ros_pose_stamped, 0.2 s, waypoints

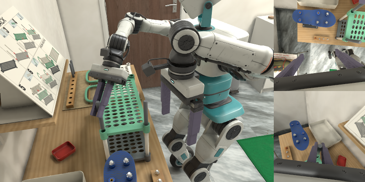R 630 194 301, 53 47 -71, 67 -75 0, 15. L 439 399 345, 0 0 -100, 0 -100 0, 128. Base. Camera 709 802 786, -29 -78 -56, -92 39 -5
right_pose: {position: {x: 0.6299, y: 0.1936, z: 0.3015}, orientation: {x: -0.863, y: -0.329, z: -0.359, w: 0.137}}
right_gripper: {position: 0.0146}
left_pose: {position: {x: 0.4387, y: 0.3994, z: 0.3449}, orientation: {x: 1.000, y: 0.001, z: 0.001, w: 0.000}}
left_gripper: {position: 0.1280}
base: {forward: 0.0000, left: 0.0000, turn_left: 0.000}

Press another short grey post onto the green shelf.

right_pose: {position: {x: 0.6297, y: 0.1930, z: 0.2981}, orientation: {x: -0.863, y: -0.329, z: -0.358, w: 0.137}}
right_gripper: {position: 0.0000}
left_pose: {position: {x: 0.4388, y: 0.3996, z: 0.3447}, orientation: {x: 1.000, y: 0.001, z: 0.000, w: 0.000}}
